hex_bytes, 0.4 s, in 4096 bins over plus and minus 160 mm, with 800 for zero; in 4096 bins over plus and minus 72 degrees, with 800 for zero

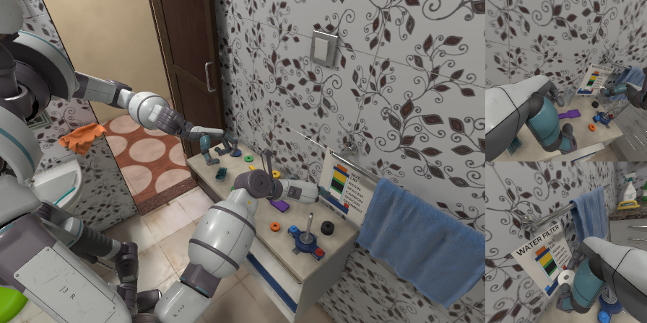R 202 671 626, 39 64 66, 87 -1 -50, 21, tips 24 29 134, 25 86 135, 8 54 80. L -85 653 758, 44 64 -63, -82 0 -58, 28, tips 24 -25 134, 24 -92 135, 9 -55 92. Base. Camera 1616, -2 66 75, 100 3 0

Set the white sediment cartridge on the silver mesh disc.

6BD9994B37AE801847F1880080080080080080080080E7F3800800800800800800C30800800800800800800800800800800800800
